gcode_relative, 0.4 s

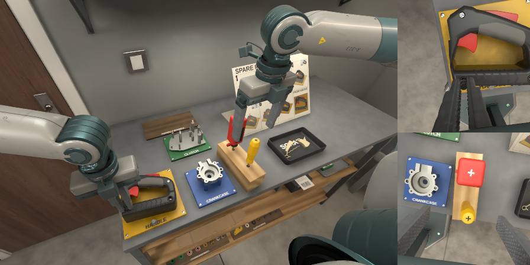R 415 -334 235, 1 0 -100, 3 -100 0, 110. L 414 60 102, 0 0 -100, -3 -100 0, 11. Base. Head -24 44. Camera 130 -35 595, 65 -29 -70, -41 -91 0

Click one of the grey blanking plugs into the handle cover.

T1 G91 G1 X-41.2 Y-3.3 Z-3.9 A-0.1 B0.4 C0.6 S110.1
T2 G91 G1 X0.0 Y0.2 Z0.6 A0.0 B0.0 C0.0 S0.3
